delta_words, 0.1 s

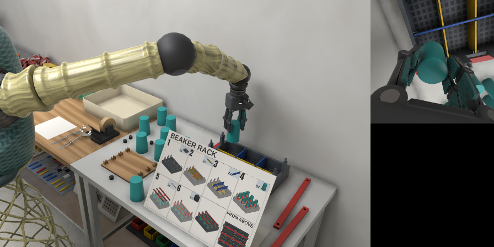R 223 755 1296, 0 100 0, -94 0 -34, 49. Camera 926, 1 50 87, 100 -2 0

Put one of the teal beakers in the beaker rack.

R down 42 near 1 tipaway 0 close 11
